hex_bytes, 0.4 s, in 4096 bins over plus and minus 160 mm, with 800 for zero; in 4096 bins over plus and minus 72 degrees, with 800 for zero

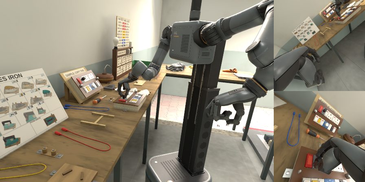R -67 384 1123, 0 100 0, -81 0 59, 19, tips 19 29 122, 25 59 123, 6 70 125, -13 41 59. L 295 263 534, 0 100 1, 95 0 -32, 11, tips 17 -27 108, 26 -66 109, 6 -44 75, -13 -40 67. Base. Camera 463, 2 30 95, 100 -6 0

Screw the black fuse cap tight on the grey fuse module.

80080080080080080094F7FF8048118048488158007EF8048047FE835800800800800800800E2F8008008008008008008008008008008008007FC8007FF
